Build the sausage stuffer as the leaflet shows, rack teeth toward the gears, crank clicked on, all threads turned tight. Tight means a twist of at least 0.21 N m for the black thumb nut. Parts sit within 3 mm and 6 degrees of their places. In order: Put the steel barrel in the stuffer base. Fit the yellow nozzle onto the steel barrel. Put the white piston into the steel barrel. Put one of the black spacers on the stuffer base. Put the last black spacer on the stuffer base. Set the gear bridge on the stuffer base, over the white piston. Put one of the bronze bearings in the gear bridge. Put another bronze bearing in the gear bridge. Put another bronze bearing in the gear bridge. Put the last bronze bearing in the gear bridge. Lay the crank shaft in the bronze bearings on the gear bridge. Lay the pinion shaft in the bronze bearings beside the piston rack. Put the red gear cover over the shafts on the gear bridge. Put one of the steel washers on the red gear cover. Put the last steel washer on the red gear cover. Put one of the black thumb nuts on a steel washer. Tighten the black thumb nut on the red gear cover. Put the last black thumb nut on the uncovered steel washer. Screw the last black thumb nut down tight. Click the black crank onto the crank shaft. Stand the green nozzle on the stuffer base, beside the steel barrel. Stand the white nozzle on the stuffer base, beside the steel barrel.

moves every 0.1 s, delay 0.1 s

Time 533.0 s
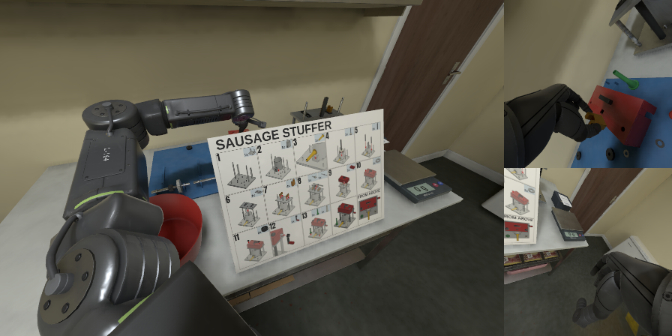C541 R621568271499600499565501576029t513510591i513568591m506536562r492534555l482533550e612536178 L487587406477595521484517403010t515477604i514445605m506462553r491464547l482465543e427546336 E541540

R500497499e500497501 L500496499e501497501
R499492499e500493501 L500492499e501493501
R499486499e500487501 L499486499e501487501
R499480499e500481501 L499480499e501481500
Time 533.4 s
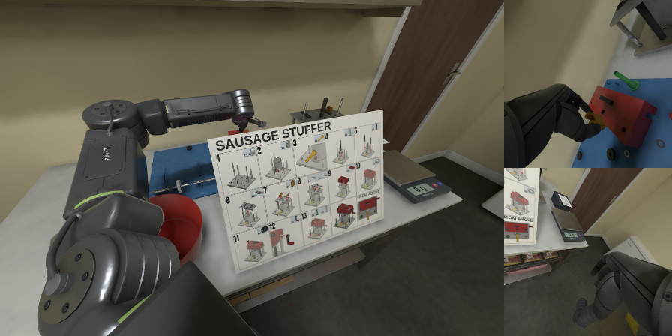C541 R621568271499600499565501576029t513510591i513568591m506536562r492534555l482533550e612537178 L487587406477595521484517403010t514477604i514445605m506462553r491464547l482465543e427546336 E541540

R500475499e500477502 L499474499e501477500
R500471499e500475502 L500470499e501475500
R500471499e500475502 L500471499e501475501
R499472499e500475501 L500472499e501475501
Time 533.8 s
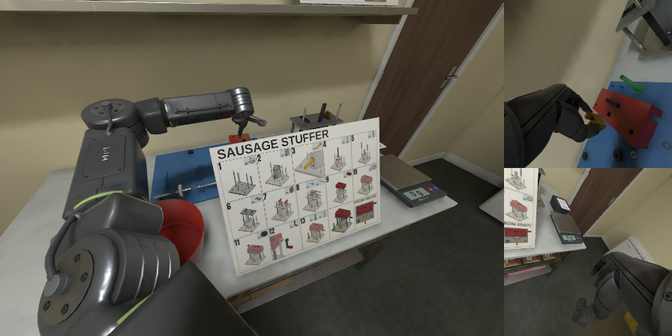C541 R621566271499600499565501576029t513510591i513568591m506536562r492534555l482533550e612537178 L487585406477595521484517403010t514477604i514445605m506462553r491464547l482465543e427546336 E541540

R499475498e501475501 L500475499e501475501
R500473498e500473501 L500472498e501473501
R500473498e500473501 L500473498e501473501
R500474499e500473501 L499473498e501473500
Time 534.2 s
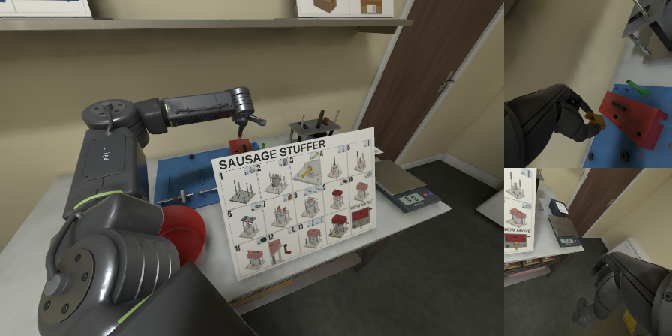C541 R621566271499600499565501576029t513510591i513568591m506536562r492534555l482533550e612537178 L487585406477595521484517403010t514477604i514445605m506462553r491464547l482465543e427547336 E541540

R499475499e500475501 L499474499e501475500
R499477499e501476501 L499476499e501476501
R499474499e501475501 L500474499e501474501
R500472499e501472501 L500472499e501472501
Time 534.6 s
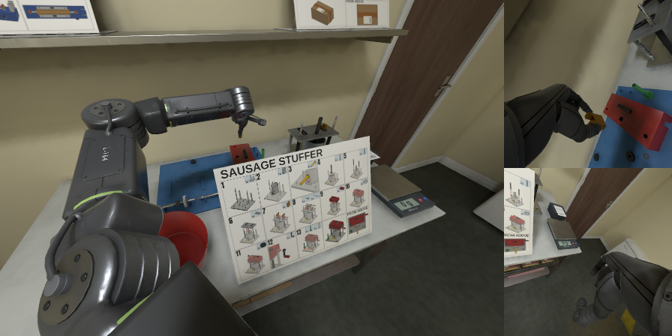C541 R621566271499600499565501576029t513510591i513568591m506536562r492534555l482533550e612537178 L487585406477595521484517403010t514477604i514445605m506462553r491464547l482465543e427546336 E541540

R500470499e500470501 L500469499e501470501
R500470498e500470501 L499469499e501470500
R499472498e500471501 L499471499e501471500
R499472499e500472501 L500471499e501472501
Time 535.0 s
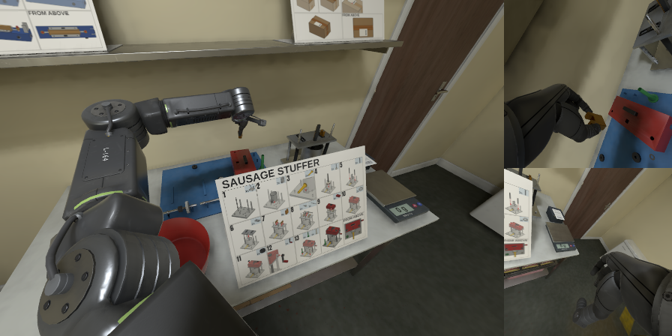C541 R621566271499600499565501576029t513510591i513568591m506536562r492534555l482533550e612537178 L487585406477595521484517403010t514477604i514445605m506462553r491464547l482465543e427547336 E541540

R499472499e500472501 L500471499e501472501
R500472499e500472501 L500471498e501472501
R500471499e500472501 L500471498e501472500
R500474498e500474501 L499473498e501474500
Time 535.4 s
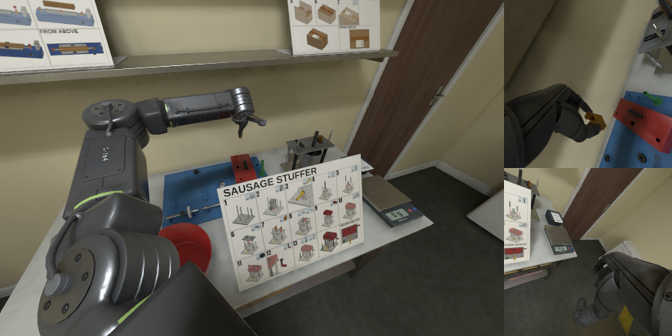C541 R621566271499600499565501576029t513510591i513568591m506536562r492534555l482533550e612537178 L487585406477595521484517403010t514477604i514445605m506462553r491464547l482465543e427547336 E541540

R499474498e501475501 L499474499e501475501
R499473499e501474501 L499473499e501473501
R499472499e501472502 L500472499e501471501
R500473499e500471501 L500473499e501470501
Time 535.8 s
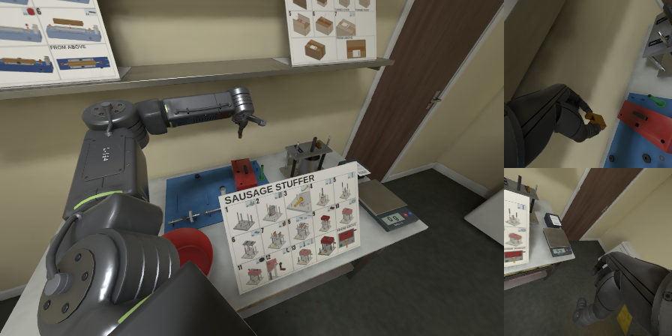C541 R621566271499600499565501576029t513510591i513568591m506536562r492534555l482533550e612537178 L487585406477595521484517403010t514477604i514445605m506462553r491464547l482465543e427547336 E541540

R500478498e500473500 L500477498e501472501
R500483498e500480500 L500482498e501479501
Re500488501 L499488498e501487501
L499494499
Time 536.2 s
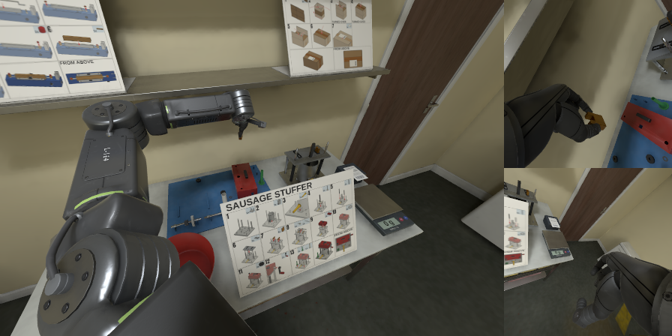C541 R621568270499600499565501576029t513510591i513568591m506536562r492534555l482533550e612537178 L487587406477595521484517403010t514477604i514445605m506462553r491464547l482465543e427547336 E541540

hold
R499498499
hold
hold
hold
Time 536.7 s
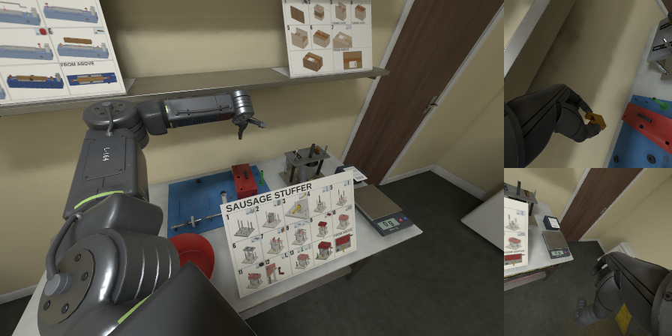C541 R621568270499600499565501576029t513510591i513568591m506536562r492534555l482533550e612536178 L487587406477595521484517403010t514477604i514445605m506462553r491464547l482465543e427546336 E541540

B503497503
B511491509
B522482517
B531474524
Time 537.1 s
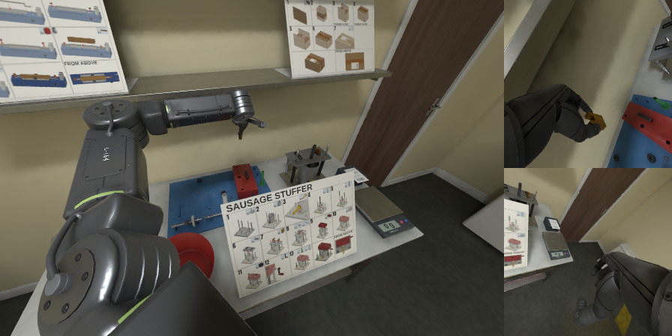C540 R622567271500600499565501576029t513510591i513568591m506536562r492534555l482533550e612536177 L488587406478595521484517403010t514477604i514445605m506462553r491464547l482465543e428546337 E541540

B539468530
B545464535
B549461538
B550460538
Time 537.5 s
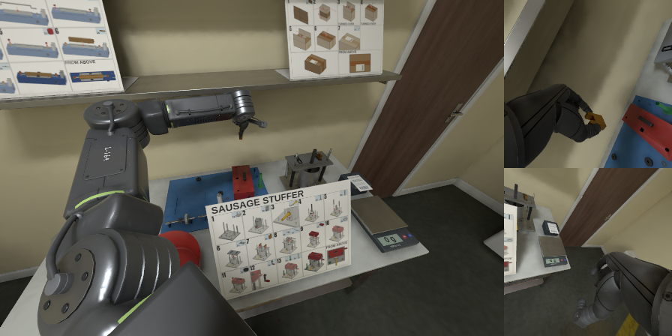C540 R622568271499600499565501576029t513510591i513568591m506536562r492534555l482533550e608536176 L488587406477595521484517403010t514477604i514445605m506462553r491464547l482465543e425546337 E541540

B548462537
B543465534
Lt499485496 B537470529
B529476523
